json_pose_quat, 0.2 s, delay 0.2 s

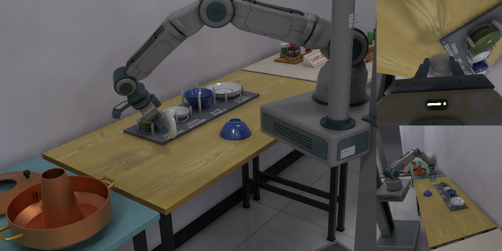R 435 427 85, 15 -52 -84, 97 -7 21, 50. Base. Camera -896 1017 679, 82 -43 -38, -49 -87 -8
{"arm": {"position": [0.435, 0.427, 0.085], "rotation": [0.255, 0.720, 0.633, -0.122], "gripper": 0.050}, "base": [0.000, 0.000, 0.000]}

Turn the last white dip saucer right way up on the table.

{"arm": {"position": [0.401, 0.392, 0.082], "rotation": [0.336, 0.646, 0.641, -0.241], "gripper": 0.041}}
